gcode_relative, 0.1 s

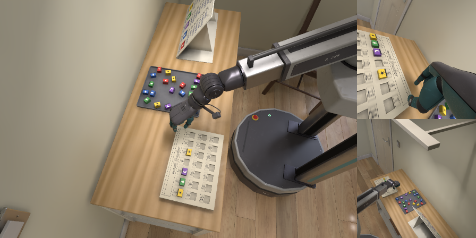R 605 393 71, 2 1 -100, 75 66 3, 13, tips 15 25 122, 15 69 123, 6 37 87, -9 31 78, -18 32 70. Base. Camera 496 779 855, 14 -47 -87, -95 -31 1

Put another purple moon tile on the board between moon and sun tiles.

G91 G1 X4.9 Y-6.5 Z0.0 A0.0 B0.0 C-4.4 S13.3
